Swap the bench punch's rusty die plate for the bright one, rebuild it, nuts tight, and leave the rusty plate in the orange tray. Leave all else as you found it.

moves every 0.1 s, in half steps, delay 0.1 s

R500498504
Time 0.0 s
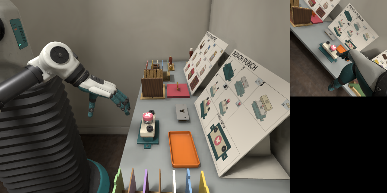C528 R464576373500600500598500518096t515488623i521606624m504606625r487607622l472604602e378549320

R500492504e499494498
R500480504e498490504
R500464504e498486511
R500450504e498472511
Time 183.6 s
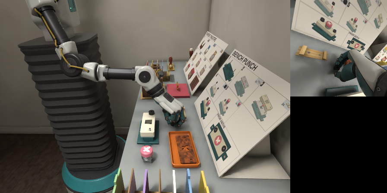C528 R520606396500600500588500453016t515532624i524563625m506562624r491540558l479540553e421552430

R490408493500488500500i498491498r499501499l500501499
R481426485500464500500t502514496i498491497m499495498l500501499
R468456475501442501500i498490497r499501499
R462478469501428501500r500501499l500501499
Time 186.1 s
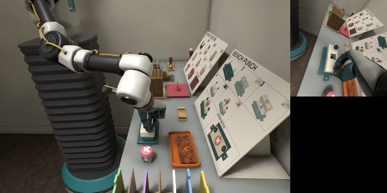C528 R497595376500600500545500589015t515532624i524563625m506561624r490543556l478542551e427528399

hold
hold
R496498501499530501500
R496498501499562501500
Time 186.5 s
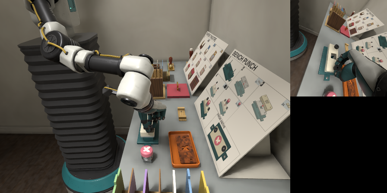C528 R497596375500600500546500589015t515532624i523563625m506561624r490543556l478542551e425529398

R494498503497580500500
R496498501499582499500
R497498503499580499500t504514496i498490497m501496499
R497498503500582497500
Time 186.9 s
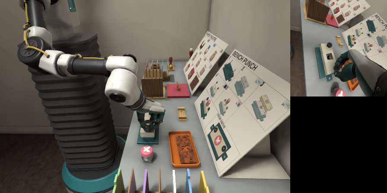C528 R497596375499600500584501554015t514532624i524563626m506562624r490543556l478542551e405531393

R498498504500580497500
R498498504500578497500
R498498504500580500500
R500498506500582500500
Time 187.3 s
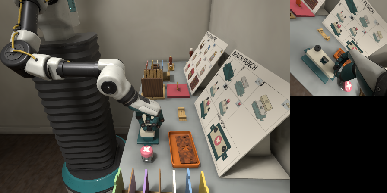C528 R496596375500600500600500504016t515532624i523563626m507562625r490543556l478542551e395535395

R500498506499586499500
R500498506497594500500
R501498504499604501500
R501498504499614501500
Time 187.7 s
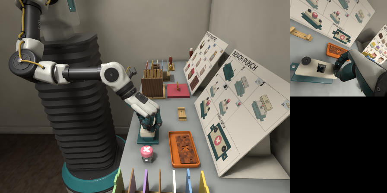C528 R496596376500600500584500446016t515532624i523563626m507562625r490543556l478542551e398546407

R501496504497616500500
R501496504497620500500
R503496503499620501500
R503496503499618501500
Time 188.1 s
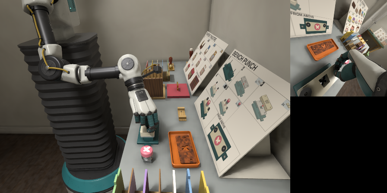C528 R496596376500600500521500402016t515532624i523563626m507562625r490543556l478542551e415551423

R501496501499618501500
R501496501497600500500t502508498i499495498m500498499
R501496501499566501500t501500500i500501500m500500501
R501496501499526501500t501498500i500502500m500502500
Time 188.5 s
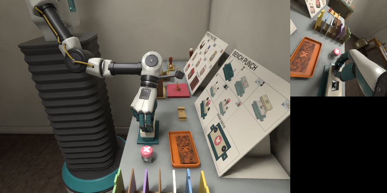C528 R497596376500600500452500412016t514531624i523563625m507562625r490543556l478542551e434545428

R500496500500492500500t501496500i500504500m500504500
R499496501500456500500t501496500i500504500m500504499
R496496501500420500500
R496496501500396500500r500498502l500499502
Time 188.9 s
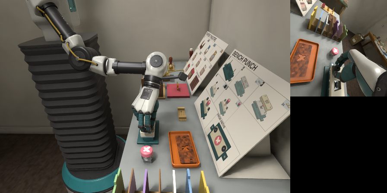C528 R497596376500600500457500410023t515528624i523566625m507565625r490543556l478542551e432546428

R496496501500386500500m500501501r500499504l500499503
R497496503501384499500r500498507l501498506
R499496501501384499500l501499503
R499496501501384499500r500500504l501498504
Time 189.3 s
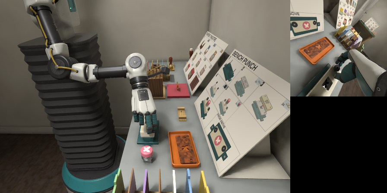C528 R496596376499600500538500407027t515526624i523568626m507567625r490541561l478540555e406551417

R499496501501384499500r500500502l501499503
R499496501501392499500r500500502
R500494500501404499500r500500502l500500502
R501494501501410499500r500500502
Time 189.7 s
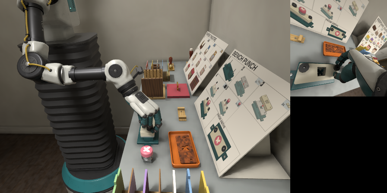C528 R496596376499600499591501459027t515526624i523568626m507567626r490541565l479539559e395541401

R501494501503416497500r500499501
R500496500503422500500
R501496499503424500500
R501496499503422500500
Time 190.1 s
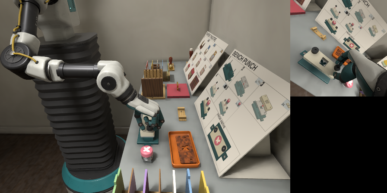C528 R496596376499600499599501514027t515526624i523568626m507567626r490540566l479539559e398533393

R501494499501422499500
R501494501501420499500t500505500i500495500m500495500
R501494501500420500500m500494500
R500496503501418501500t500505500i500499500m500494500
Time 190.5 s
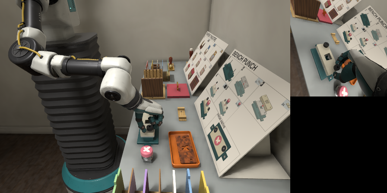C528 R496596375500600499578500563023t515528625i523566626m507565626r490540566l479539559e412531394

R500496503501424501500t500501499i500498499m500498499
R497496506501450501500t501505498i500495498m500497498r500500499l500500499
Rt501511496i499493498m499495497r500500497l501500497
R494494503t501508498i500496499m500497499
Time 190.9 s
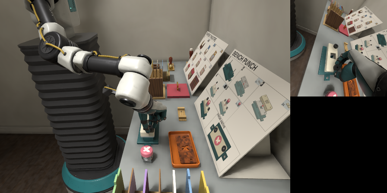C528 R497596375500600500545500589017t515531624i524564625m507562625r490540565l478539559e428528399

Rt501508498i499496499m500497499r500500497
Rt502510498i499494499m500496499r500500497l501500497
R496494501499520499500t502512497m500495498
R496494501497552500500t502513496i499493498m500494497r500500497
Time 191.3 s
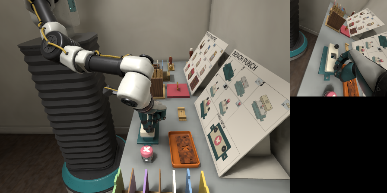C528 R497596375500600500545500589016t515532624i523564625m506562625r490540562l479539555e426529398

R494496503499574499500r500501497l500500498
R494496503500582500500t502514496i499491498m499493498
R496494504501582499500i499491498r500501498l500501498
R497496503500582500500
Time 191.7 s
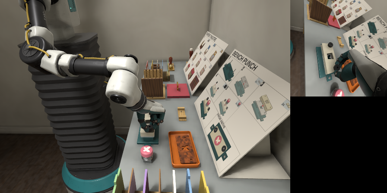C528 R496596375499600500581501558015t514533624i523564625m506562625r490540558l479539553e406531393

R498496504499580499500m500492496r500501498
R498496504499580499500
R498496504500580497500i499491497l500501499
R500496506500582497500m500493497r499501499
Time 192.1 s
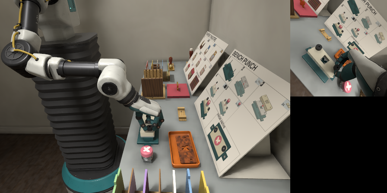C528 R496596375499600500600501508015t514533624i524563626m506562625r491541557l479540552e396535395

R500496506499586499500
R500496506497592500500
R500496506497600500500
R501496504499612499500
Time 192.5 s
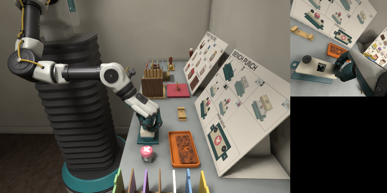C528 R496596376499600500587501451015t514533624i524563625m506562625r490542556l478541551e397545406

R501496504499618499500
R503494503497618500500
R503494503499618501500t504514496r500501499l500501500
R503496503499618501500
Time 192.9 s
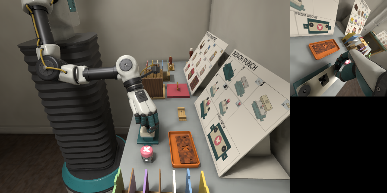C528 R496596376500600501527500404015t514532624i524563625m506561625r490542556l478541551e414551422

R504496502499618501500
R504494502497608500500t503510497i499495498m500496498
R501494501497576500500t501503500i500499500m500499500
R501494501499538501500t500499500i500502500m500502500
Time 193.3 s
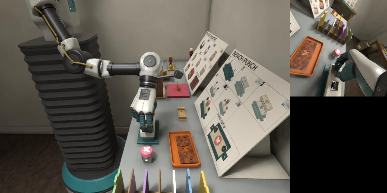C528 R497596376500600500454500411016t514532624i524563625m507561625r490543556l478542551e434545428

R500494500500502500500t500497500i500504500m500504500
R500494500500470500500t501496500i500505500m500504500
R499496501499430499500i500503500
R497496503500402500500i500501500r500499501l500499501
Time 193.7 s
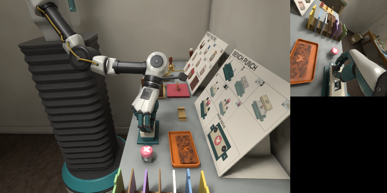C528 R497596376500600500458500409024t514528624i524567625m507565625r490543556l478542551e429547428

R494496503500388500500m500501500r500497503l500498503
R496494501500384500500t501499500m500501500r500498506l501497505
R499496501500384497500m500501500l501499503
R499496501500384497500r500500503
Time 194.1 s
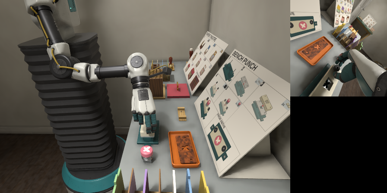C528 R496596376499600500533500405026t514526625i524567625m507567625r490540560l478539555e408551418

R499496501501386499500r500500502l500500502
R499496501501388499500r500500502
R501496501501398499500r500500502
R501496501501408499500r500500502l501500502
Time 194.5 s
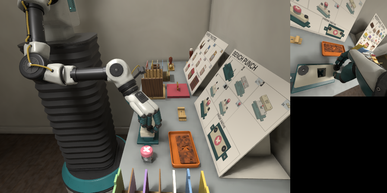C528 R496596376499600499589501455027t515526625i524567625m507567625r490540563l478539557e395542402

R501494501501416499500r500500502
R500496500501420499500r500500502
R500496500503422500500l500500501
R501496499503422500500r500500501l500500501
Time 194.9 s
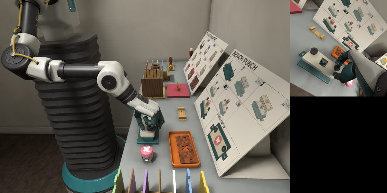C528 R496596376499600499599501510027t515526625i524567625m507567625r490540565l479539559e397533393

R501494499503422500500
R501494501501422499500t500502500m500499500
R501494501501420499500t500506500i500496500m500495500
R501496501500418500500
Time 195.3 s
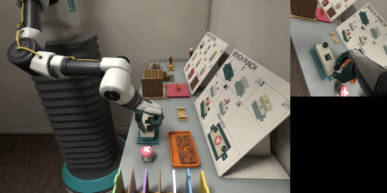C528 R496596375499600499584501554026t515526625i524567625m507567625r490540566l479539559e406531393

R501496504500420500500t500505500i500496500m500501500
R500494506500442500500t500501500i499499500m500499500
R497494506501472501500t500506498i499497499m500497499r500500499l500500499
Rt501513496i499495499m499493498r500500497l500500497
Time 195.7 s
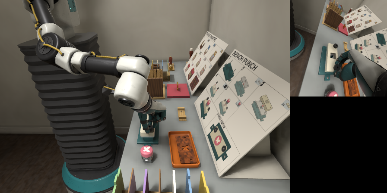C528 R497596375500600500546500589020t515530625i524565625m507565625r490540566l479539559e427528399

Rt501516495i499493498m499493497l501500497
Rr500500497
R497494503497512500500t502515495i499492497m500493497r500500497l501501498
R499494501497542500500i499492498m500493498l501500498
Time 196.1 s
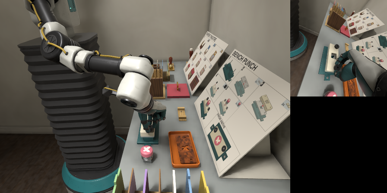C528 R497596375500600500545500589016t514532624i523564625m506562625r490540563l479539556e427529398

R496496501499568499500r500500497l500500498
R496494501499580499500m500494498r500500497l500500498
R496496504500582500500
R498496504500582500500m500493497r500501497l500501498
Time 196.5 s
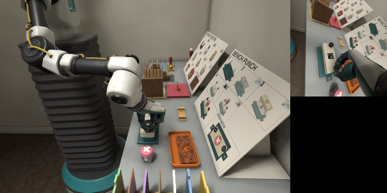C528 R496596375499600499579501561016t514533624i524564625m506562625r490540559l479540554e407531393

R498496504500580497500
R498496504499578499500
R498496504499578499500t503515495r500501499l500501499
R498496504499580499500
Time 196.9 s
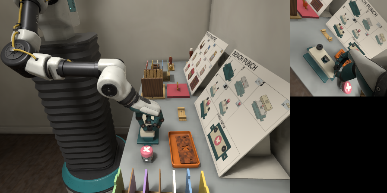C528 R496596376499600500599501511016t514533624i524563625m506562625r490541557l479541552e396535394

R500496503499584499500
R500496503497588500500t504515495r499501499
R501496504499598501500
R501496504499608501500
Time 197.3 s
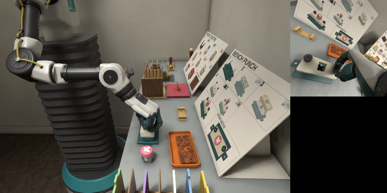C528 R496596376500600500589500455015t515533624i524564625m506562625r490542556l478541551e396544405

R503496503499616501500
R503496503499618501500
R503496503497618503500
R501496501497616503500
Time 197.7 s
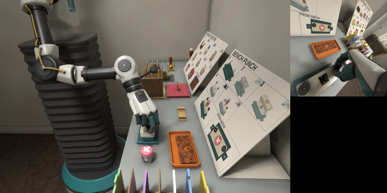C528 R496596376501600501532501405016t515532624i524564625m506562625r490542556l478541551e412551421

R503494500497616503500
R503494500499614501500t502512497i499494498m500495498r500501500
R501494501499586501500t501505499i500498500m500498500
R501494501500550503500t501500500i500502500m500501500r500499500
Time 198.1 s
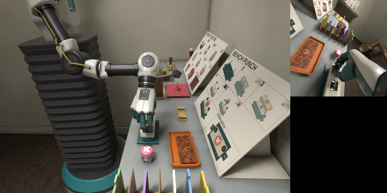C528 R497596376501600500457501410016t514531624i524563625m506562625r490543556l478541551e433545428

R499494501500510503500t501498500i500504500m500503500r500499500
R499494501500480503500t502497500i500505500m500504500
R497496503499440501500i500503500
R497496503500408500500m500502500
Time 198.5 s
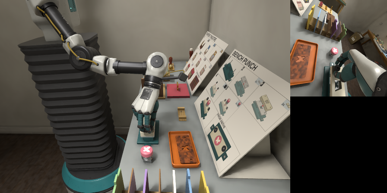C528 R497596376500600500455500411023t515528624i524567625m506565625r490542556l478541551e431547428

R494498503500388500500t500498500r500499502l500499501
R496494501500386500500m500501500r500499504l501497503
R496496501500384500500l501498505
R499496501500384500500m500501500r500499506
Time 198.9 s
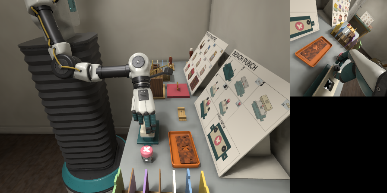C528 R497596376500600500526500404026t515527624i524567625m506567625r490541559l478539553e409551419

R499498501500384500500l500500502
R499498501500384500500r500500504l500500502
R499496501501394499500r500500502
R500496500501406499500r500500502l500500502
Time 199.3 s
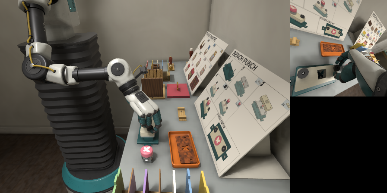C528 R496596376499600499587500451026t515526624i524567625m506567625r490540564l478539557e395543403

R500496500503414500500
R500496500501418501500l501500502
R499496499501422501500
R501496499501424499500
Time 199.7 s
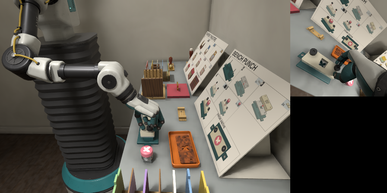C528 R496596376499600499600501507026t515526624i524567625m506567625r490540566l479539559e397534394

R501496499501422499500
R500496500501422499500
R500496500501420501500t500505500i500495500m500496500
R501496501501420501500
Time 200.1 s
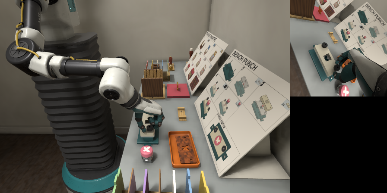C528 R496596375500600499583500556026t515526624i524567625m506567625r490540566l479539560e409531393

R503494503501418501500t500505500i500501500m500495500
R498494504500434500500t500501500i500499500m500500499
R497494506500462500500t500505498i499496499m500498499r500501499l500500499
Rt501511496i499492498m500496498r500500497l500500497
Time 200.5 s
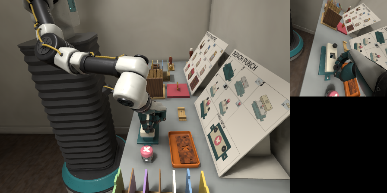C528 R497596375500600500547500588020t515530625i524566626m506564625r490540566l479539560e427528398

Rt501510497i499494498m500496499
Rt501507498i500496499m500498499r500500497
R497494503500506500500t501508498i499495499m500498499r500500497l501501497
R497496503499532501500
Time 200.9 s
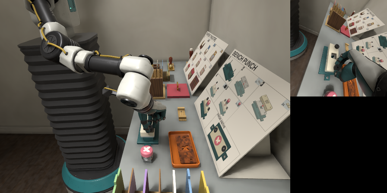C528 R497596375500600500545500589017t515532624i524564625m506563624r490540563l479539557e427528399

R496496501499560501500t501509497m500497499r500500497
R494496503499576499500i499494498r500501497l500500498
R496496501500580497500t502511497m500496499l500500498
R497496503499580499500t503512497i499492498m500495499r500501497l500500498
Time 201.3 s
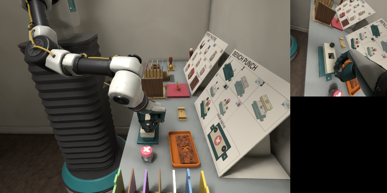C528 R497596375499600499571501570016t514532623i523564625m506563624r490540560l479540554e414531395

R498496504500580500500t503513496m500494498l500501498
R498496504500580500500r500501498
R498496504499580499500t503513496
R498496504499580499500r499501499l500501499
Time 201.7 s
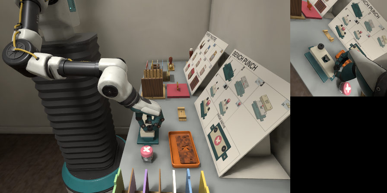C528 R496596375499600500599501517016t514533624i524564626m507563625r490541557l479541551e397534394

R500496506499582499500
R501496504499584499500
R501496504497592500500
R501496504499604501500
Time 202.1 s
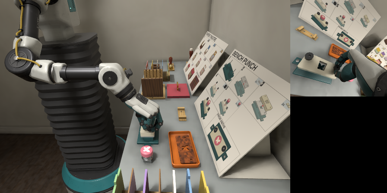C528 R496596376500600501592500462016t514533624i524564626m507563625r490542556l478542551e395543403

R503496503499614501500
R503496503497618500500
R503496503496618501500t504513496r500501500
R503496503499618501500
